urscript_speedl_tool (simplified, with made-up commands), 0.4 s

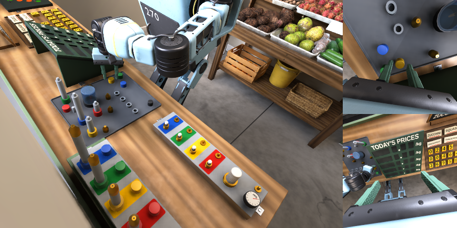R -381 201 837, 0 100 0, -69 0 72, 110. L -197 539 686, -1 100 0, -98 -1 -19, 37. Base. Camera 575, 9 73 67, 99 -12 0

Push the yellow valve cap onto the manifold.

right: speedl(in_tool([0.000, 0.000, 0.000, 0.00, 0.00, 0.00]), a=5)
right: rq_move(0)
left: speedl(in_tool([0.000, 0.000, 0.035, 0.00, 0.00, 0.00]), a=5)
left: rq_move(168)
set_base([0.000, 0.000, 0.000])
